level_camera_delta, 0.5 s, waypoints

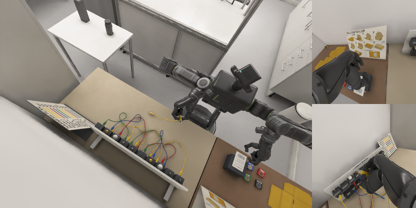R 189 706 254, -9 59 -81, -99 -10 3, 2, tips 17 34 106, 18 57 108, 7 45 62, -10 43 56, -22 41 51. L 564 785 100, -27 96 -2, -7 0 100, 12, tips 17 -28 107, 17 -66 108, 6 -43 74, -10 -40 66, -21 -39 59. Base. Camera 1105, 8 89 44, 100 -9 0

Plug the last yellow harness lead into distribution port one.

R546680403527541474498t503519489i504482488m500500500r500499500l501499500 L501500500500500500501t500500500i500500500m500499500r500501499l500500499 B500500500
